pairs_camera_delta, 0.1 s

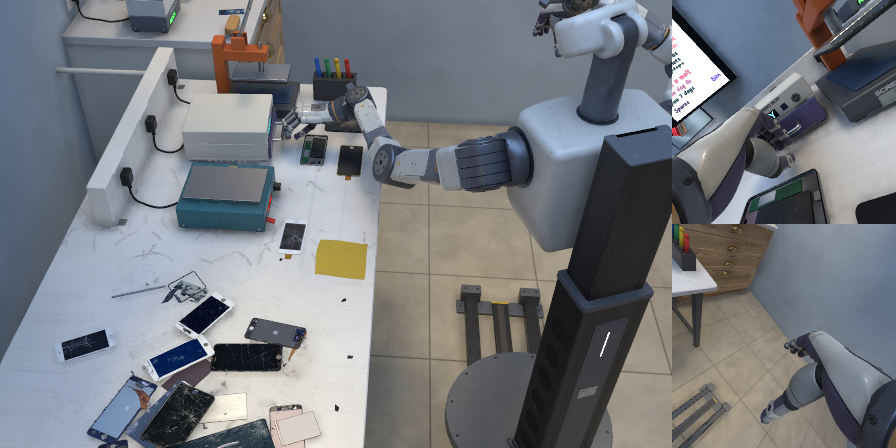R 564 -485 2035, 1 74 67, -28 -64 71, 96, tips 15 -12 123, 21 106 124, 4 106 125, -13 107 122, -28 104 102. L -121 -259 2172, -52 62 58, 85 40 33, 12, tips 15 -33 124, 21 -61 126, 3 -61 126, -12 -61 122, -28 -63 109. Base. Camera 1301, -1 -74 -67

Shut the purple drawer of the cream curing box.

R: position x=+0 y=+0 z=+0 | L: position x=-3 y=-1 z=+0 rotation rx=+0.1 ry=+0.0 rz=+0.1 grip=+1 thumb thumb_x=+0 thumb_y=+0 thumb_z=+0 middle middle_x=+0 middle_y=+0 middle_z=-1 ring ring_x=+0 ring_y=+0 ring_z=+0 little little_x=+0 little_y=+0 little_z=+0
